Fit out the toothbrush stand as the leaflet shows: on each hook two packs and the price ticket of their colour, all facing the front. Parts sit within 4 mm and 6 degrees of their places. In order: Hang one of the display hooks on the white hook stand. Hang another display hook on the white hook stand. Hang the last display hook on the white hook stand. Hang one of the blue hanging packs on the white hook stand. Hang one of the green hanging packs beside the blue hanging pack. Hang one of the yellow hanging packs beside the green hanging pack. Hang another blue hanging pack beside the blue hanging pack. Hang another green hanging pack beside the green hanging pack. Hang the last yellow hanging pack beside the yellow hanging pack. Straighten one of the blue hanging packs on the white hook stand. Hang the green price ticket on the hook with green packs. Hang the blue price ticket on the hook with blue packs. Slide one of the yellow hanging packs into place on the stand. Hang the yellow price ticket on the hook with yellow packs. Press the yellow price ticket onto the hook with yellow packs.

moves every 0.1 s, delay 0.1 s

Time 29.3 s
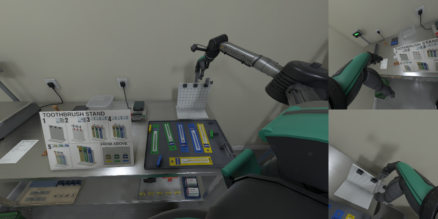C539 R557568428499600502497498600064t515506624i524585625m507585625r489542556l478542551e589532325 L380527294500600500552500415096t515512623i521394624m504394625r487393622l472396602e380537212 E469539

R500508499500499500500
R500507500
R500505500
R500504499
hold
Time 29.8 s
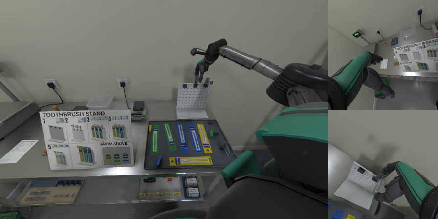C539 R557571428499600502496498600064t515506624i524585625m507585625r489542556l478542551e590533325 L380527294500600500552500415096t515512623i521394624m504394625r487393622l472396602e380537212 E469539

hold
hold
R500503500
R500507500
R500509500499500500500
R500508500
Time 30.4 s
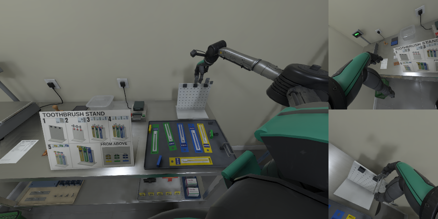C539 R557573428499600502496498600064t516506624i524585625m507585625r489542556l478542551e590533325 L380527294500600500552500415096t515512623i521394624m504394625r487393622l472396602e380537212 E469539

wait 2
R501501500t500518499i500491500m499492499r500501500
Rt500506500i500497500m500497500
Rt500499500i500501500m500501500r500499500
Rt500499500i500501500r500499500
Rt500498500i500502500m500502500
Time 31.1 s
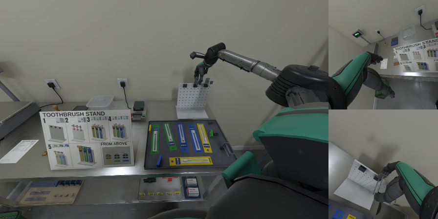C539 R557575428499600501496499600067t516504624i524586625m506586625r490542556l478542551e590534325 L380527294500600500552500415096t515512623i521394624m504394625r487393622l472396602e380537213 E469539

R500500500t500498500i500502500m500502500
Rt500495500i500506500m500506500r500500501l500499501
Rt500493500i500509500m500509500r500499504l500499503
Rt500495500
Rr500499507l501499506
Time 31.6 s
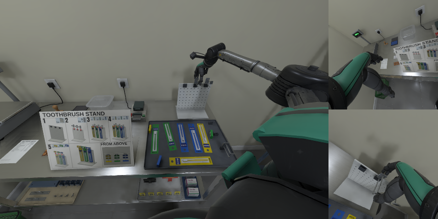C539 R557575428499600501496499600081t515497624i524594625m506594625r490541558l478541552e590534325 L380527294500600500552500415096t515512623i521394624m504394625r487393622l472396602e380537212 E469539

R500499500l501500504
R500496500r500500504
R500491499t500501500r500500502l500500502
R500484498r500500502
R500478496
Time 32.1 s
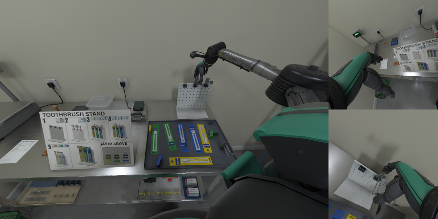C539 R557573428499600501496499600084t515497624i524596625m506596625r490540565l478540558e590533325 L380527294500600500552500415096t515512623i521394624m504394625r487393622l472396602e380537212 E469539

R501474487l500500501
R502475476500501500500
R505479463501502500500l501499501
R509487453502503500500
R512501447502505500500
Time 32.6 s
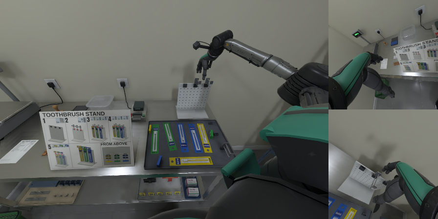C539 R559561416499600503498497600084t516497624i524596625m506596625r490540566l478539559e601532315 L380527294500600500552500415096t515512623i521394624m504394625r487393622l472396602e380537212 E469539

R512514447502505500500
R510528453502505500500
R508538460502505500500e522506463
R507545464501503500500e517505466
R506546465500502500500e514504469
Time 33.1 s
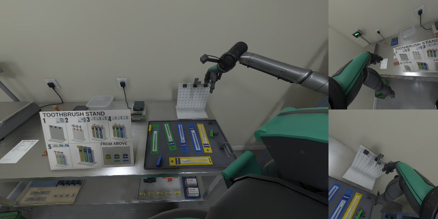C539 R564573392500600508507492599084t516497624i524596625m506596625r490540566l479539559e614534294 L380527294500600500552500415096t515512623i521394624m504394625r487393622l472396602e380537213 E469539

R508544463500501500500e512501468
R510543461e511499465
R515542463499499500500e508498467
R518541467499498500500e506498469
R522541470498498500500e505496470
